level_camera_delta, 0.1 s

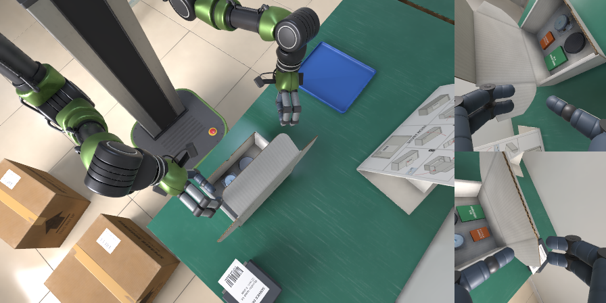R -85 578 90, 73 60 -32, 27 -69 -67, 40, tips 0 -29 129, 12 28 131, -12 28 130. L 86 660 300, -3 59 -81, -14 80 59, 40, tips 0 29 130, 12 -28 131, -12 -28 131. Base. Camera 846, -10 94 32, 99 11 0

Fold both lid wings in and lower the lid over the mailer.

R488511478513498495501t500500500i500500500m500500500 L517484492496475525501t500500500i500500500m500500500 B500500500
